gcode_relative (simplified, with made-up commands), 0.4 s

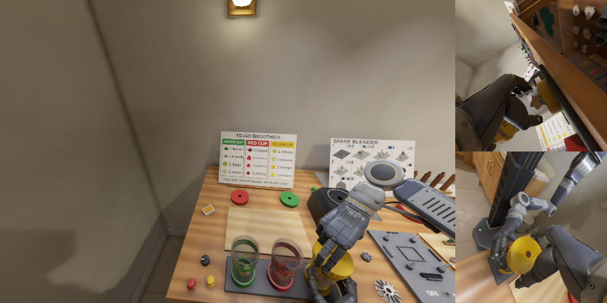R 365 -258 175, -1 0 -100, -59 81 0, 96, tips 16 -12 123, 24 105 125, 7 106 125, -10 40 66, -22 39 60. L 359 -258 67, 98 1 -18, -1 100 0, 57, tips 15 -10 125, 21 -82 125, 4 -84 126, -12 -85 121, -28 -87 109. Base. Camera 124 6 615, 86 8 -50, 9 -100 0

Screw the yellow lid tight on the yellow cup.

T1 G91 G1 X-0.6 Y-0.3 Z-10.5 A0.1 B0.2 C7.6 S73.6
T1 M100 (thumb) 0.0 12.6 1.5
T1 M100 (index) -0.3 -2.6 0.8
T1 M100 (middle) 0.0 -9.2 0.0
T2 G91 G1 X0.0 Y0.0 Z0.0 A0.0 B0.0 C0.0 S42.4
